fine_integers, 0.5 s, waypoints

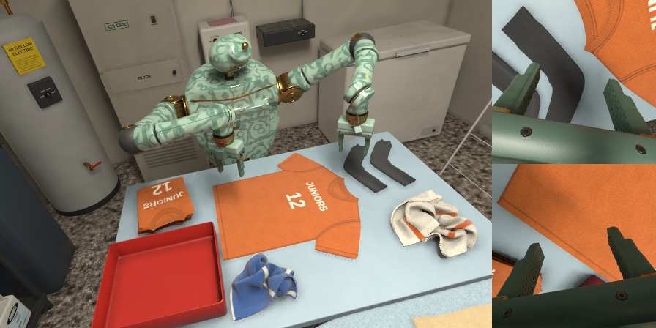R 459 -74 949, 0 1 -100, 61 79 0, 72. L 482 359 941, -1 1 -100, -60 -80 0, 72. Base. Camera 1294 -99 1584, -80 8 -60, 19 97 -12
45891,-7357,94875,-10043,-29708,-94,7177,48227,35852,94075,-29744,10012,160,7178,0,0,0

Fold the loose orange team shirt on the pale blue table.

53375,-10818,93875,-15537,-27311,-53,6001,53747,32765,92075,-27252,15553,105,6002,-3,5,0
